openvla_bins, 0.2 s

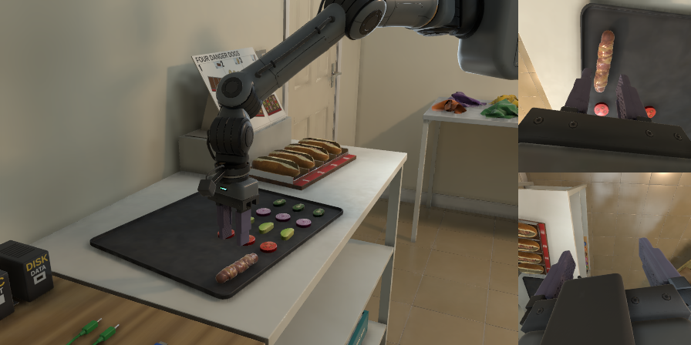R 718 -538 1608, 0 95 32, 97 7 -23, 94. L -51 126 988, 1 95 33, -77 -20 61, 37. Base. Camera 529, 0 -95 -32

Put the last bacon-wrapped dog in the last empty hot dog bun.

128 128 128 128 128 128 255 126 132 125 129 125 127 100 128 128 128
